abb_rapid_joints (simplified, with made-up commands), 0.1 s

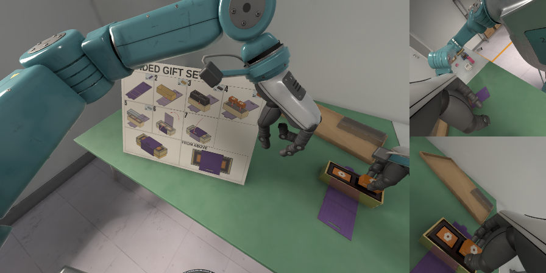R joints 77 75 -58 137 51 -98 84, 470 -344 66, -2 -2 -100, 87 -50 -1, 22, tips 15 26 124, 22 62 125, 4 63 125. L joints 111 14 -76 94 116 -71 -29, 421 -75 179, -2 -3 -100, 36 93 -3, 8, tips 15 -30 125, 15 -63 126, 6 -44 74. Torso joints 164. Base. Camera 211 17 414, 65 15 -74, 22 -98 0
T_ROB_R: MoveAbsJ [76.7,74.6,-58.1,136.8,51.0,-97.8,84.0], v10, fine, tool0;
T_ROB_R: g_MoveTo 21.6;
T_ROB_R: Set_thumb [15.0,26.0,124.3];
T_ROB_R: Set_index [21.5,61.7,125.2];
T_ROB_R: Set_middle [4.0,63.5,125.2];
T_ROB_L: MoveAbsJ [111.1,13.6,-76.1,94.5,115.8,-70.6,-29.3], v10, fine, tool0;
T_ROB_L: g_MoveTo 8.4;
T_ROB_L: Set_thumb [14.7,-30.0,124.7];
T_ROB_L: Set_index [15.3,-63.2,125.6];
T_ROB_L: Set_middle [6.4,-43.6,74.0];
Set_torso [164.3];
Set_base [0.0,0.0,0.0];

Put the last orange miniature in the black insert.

T_ROB_R: MoveAbsJ [76.3,73.8,-58.6,136.2,50.3,-98.7,84.8], v40, fine, tool0;
T_ROB_R: g_MoveTo 6.2;
T_ROB_R: Set_thumb [15.2,29.6,123.7];
T_ROB_R: Set_index [21.3,60.2,125.1];
T_ROB_R: Set_middle [4.0,63.2,124.8];
T_ROB_L: g_MoveTo 8.6;
T_ROB_L: Set_thumb [14.8,-29.5,124.7];
T_ROB_L: Set_index [15.3,-63.0,125.6];
T_ROB_L: Set_middle [6.4,-43.7,74.2];
Set_base [-0.1,0.0,0.0];
